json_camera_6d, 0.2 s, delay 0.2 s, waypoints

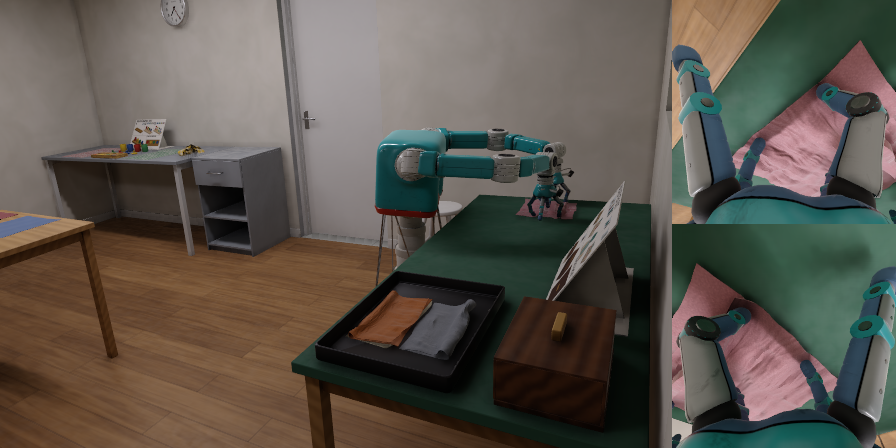R 823 -38 2022, 9 95 29, -86 -7 50, 76, tips 0 -52 121, 96 0 109, 0 37 122, -93 0 112. L 931 -102 2202, 7 95 29, 86 8 -50, 80, tips 0 52 121, 94 0 111, 0 -42 122, -95 0 110. Base. Camera 635, -8 -95 -29
{"right": {"position": [0.823, -0.038, 2.022], "rotation": [-0.499, 0.294, -0.815, -0.862, -0.072, 0.502], "gripper": 0.076, "thumb": [0.000, -0.052, 0.121], "index": [0.096, 0.000, 0.109], "middle": [0.000, 0.037, 0.122], "ring": [-0.093, 0.000, 0.112]}, "left": {"position": [0.931, -0.102, 2.202], "rotation": [0.499, -0.285, 0.819, 0.864, 0.085, -0.497], "gripper": 0.080, "thumb": [0.000, 0.052, 0.121], "index": [0.094, 0.000, 0.111], "middle": [0.000, -0.042, 0.122], "ring": [-0.095, 0.000, 0.110]}, "base": [0.000, 0.000, 0.000]}

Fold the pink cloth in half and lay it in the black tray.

{"right": {"position": [0.821, -0.035, 2.024], "rotation": [-0.498, 0.291, -0.817, -0.863, -0.072, 0.500], "gripper": 0.087, "thumb": [0.000, -0.047, 0.123], "index": [0.097, 0.000, 0.108], "middle": [0.000, 0.051, 0.123], "ring": [-0.095, 0.000, 0.109]}, "left": {"position": [0.931, -0.100, 2.204], "rotation": [0.488, -0.289, 0.823, 0.869, 0.075, -0.489], "gripper": 0.076, "thumb": [0.000, 0.045, 0.122], "index": [0.095, 0.000, 0.109], "middle": [0.000, -0.037, 0.122], "ring": [-0.096, 0.000, 0.108]}, "base": [0.000, 0.000, -0.001]}
